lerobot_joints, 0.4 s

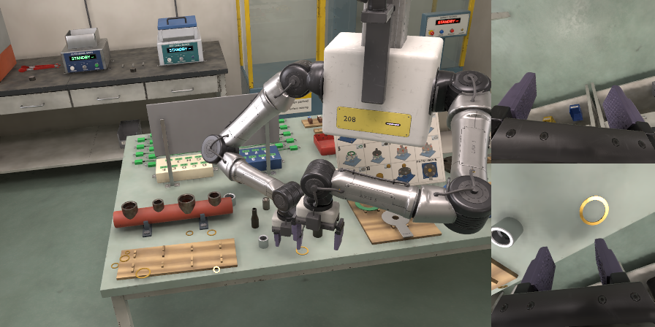R joints 11 49 -61 129 -149 88 -120, 242 -205 60, 0 0 -100, -14 99 0, 57. L joints 71 10 -82 99 72 -97 86, 446 -54 271, 0 0 -100, 0 100 0, 94. Torso joints 470. Base. Camera 1378 212 1045, -78 -38 -50, -41 91 -6
{"right_j1.pos": 10.5, "right_j2.pos": 48.9, "right_j3.pos": -61.5, "right_j4.pos": 129.3, "right_j5.pos": -149.1, "right_j6.pos": 88.5, "right_j7.pos": -120.3, "right_grip.pos": 61, "left_j1.pos": 71.1, "left_j2.pos": 9.8, "left_j3.pos": -81.7, "left_j4.pos": 98.7, "left_j5.pos": 72.2, "left_j6.pos": -97.5, "left_j7.pos": 86.4, "left_grip.pos": 100, "t1.pos": 469.8, "forward.pos": 0.0, "left.pos": 0.0, "turn_left.pos": 0.0}

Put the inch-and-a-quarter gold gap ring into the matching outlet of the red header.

{"right_j1.pos": 11.1, "right_j2.pos": 47.3, "right_j3.pos": -66.2, "right_j4.pos": 131.2, "right_j5.pos": -152.3, "right_j6.pos": 90.0, "right_j7.pos": -129.1, "right_grip.pos": 57, "left_j1.pos": 71.1, "left_j2.pos": 9.8, "left_j3.pos": -81.7, "left_j4.pos": 98.7, "left_j5.pos": 72.2, "left_j6.pos": -97.5, "left_j7.pos": 86.4, "left_grip.pos": 100, "t1.pos": 469.9, "forward.pos": -0.1, "left.pos": -0.1, "turn_left.pos": 0.0}
